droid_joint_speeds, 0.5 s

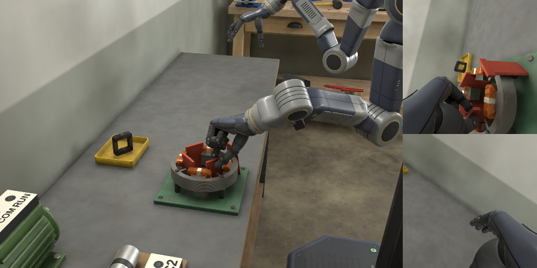R joints 44 24 -13 106 39 -92 -20, 487 -314 1002, 13 19 -97, 98 14 16, 96, tips 15 -12 123, 21 106 124, 4 106 125, -13 107 122, -28 104 102. L joints -13 6 54 105 35 -76 -92, 459 360 897, 40 33 -86, -74 67 -9, 0, tips 15 -37 124, 17 -53 126, 7 -45 63, -10 -43 56, -22 -42 50. Torso joints 638. Base. Camera 307 1178 1394, 20 -87 -46, -97 -23 1

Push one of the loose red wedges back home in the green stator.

[0.00, 0.00, 0.00, 0.00, 0.00, 0.00, 0.00, 0.00, 0.000, 0.000, 0.000, 0.000, 0.000, 0.000, 0.000, 0.000, 0.000, 0.000, 0.000, 0.000, 0.000, 0.000, 0.000, -0.01, -0.02, -0.01, -0.02, 0.02, 0.04, -0.01, 0.96, -0.003, 0.030, 0.007, -0.004, -0.030, 0.008, 0.000, 0.000, 0.000, 0.000, 0.000, 0.000, 0.000, 0.000, 0.000, 0.000, 0.000, 0.000, 0.000]
